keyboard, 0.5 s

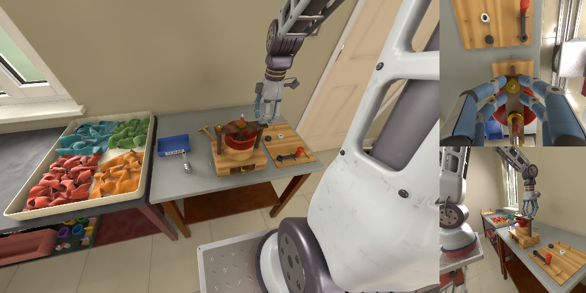R 169 343 472, 0 100 0, 17 0 -99, 19, tips 18 -18 146, 18 18 147, -18 18 146, -18 -18 146. Camera 583, 0 73 68, 100 0 0

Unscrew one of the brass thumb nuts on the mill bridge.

> f9 x16 thumb 0 6 0 index 0 -7 0 middle 0 -7 0 ring 0 7 0
